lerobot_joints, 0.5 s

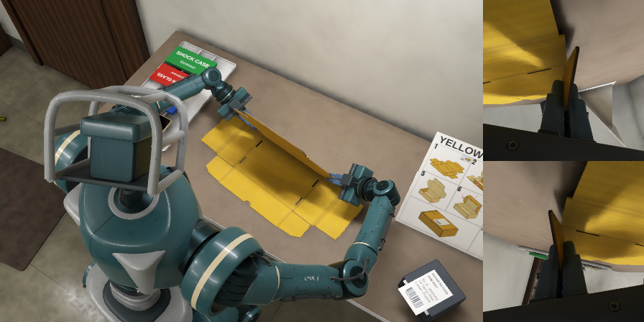R joints 48 34 -52 57 112 -68 -116, 559 -163 46, 8 82 -57, -89 -20 -40, 2. L joints 45 29 -43 57 103 -71 -113, 562 143 47, 7 -82 -57, 89 -20 40, 2. Torso joints 383. Base. Camera -171 -498 1366, 39 37 -84, 65 -76 -4
{"right_j1.pos": 47.6, "right_j2.pos": 34.1, "right_j3.pos": -52.0, "right_j4.pos": 57.2, "right_j5.pos": 112.0, "right_j6.pos": -68.3, "right_j7.pos": -116.4, "right_grip.pos": 2, "left_j1.pos": 44.7, "left_j2.pos": 29.4, "left_j3.pos": -43.2, "left_j4.pos": 57.2, "left_j5.pos": 102.8, "left_j6.pos": -71.0, "left_j7.pos": -113.4, "left_grip.pos": 2, "t1.pos": 382.5, "forward.pos": 0.0, "left.pos": 0.0, "turn_left.pos": 0.0}

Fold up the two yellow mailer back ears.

{"right_j1.pos": 48.0, "right_j2.pos": 38.3, "right_j3.pos": -55.6, "right_j4.pos": 70.2, "right_j5.pos": 99.7, "right_j6.pos": -62.3, "right_j7.pos": -131.7, "right_grip.pos": 0, "left_j1.pos": 44.8, "left_j2.pos": 33.4, "left_j3.pos": -48.2, "left_j4.pos": 69.6, "left_j5.pos": 92.5, "left_j6.pos": -65.9, "left_j7.pos": -129.6, "left_grip.pos": 0, "t1.pos": 382.7, "forward.pos": -0.2, "left.pos": -0.2, "turn_left.pos": 0.0}
